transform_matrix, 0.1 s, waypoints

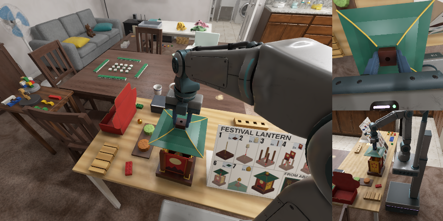R 363 196 323, -3 1 -100, -5 -100 -1, 36. Base. Camera 4 169 725, 70 16 -69, 23 -97 0
matrix: 0.998 -0.055 -0.028 0.363 -0.054 -0.998 0.010 0.196 -0.028 -0.009 -1.000 0.323; gripper: 0.036
base: 0.000 0.000 0.000

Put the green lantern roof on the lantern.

matrix: 0.998 -0.055 -0.030 0.363 -0.055 -0.998 0.013 0.195 -0.030 -0.012 -0.999 0.307; gripper: 0.026
